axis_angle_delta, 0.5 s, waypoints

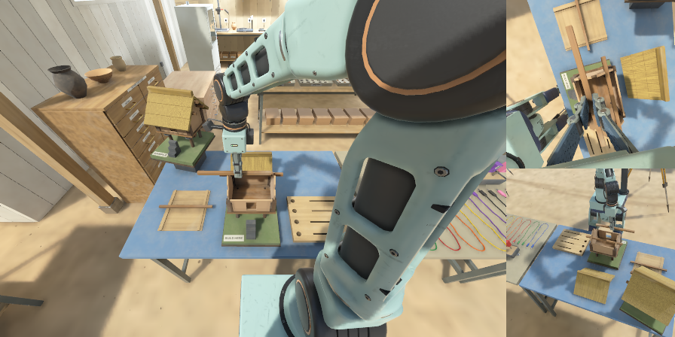R 397 187 288, 1 1 -100, 100 0 1, 11. Base. Head 0 47. Camera 0 135 721, 69 0 -73, 0 -100 0

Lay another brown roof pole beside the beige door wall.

position: -1.6 -5.7 -4.1; rotation: -0.46 -0.80 -0.38 0.6; gripper: 0.0
base: 0.0 0.0 0.0
head: -0.6 0.0
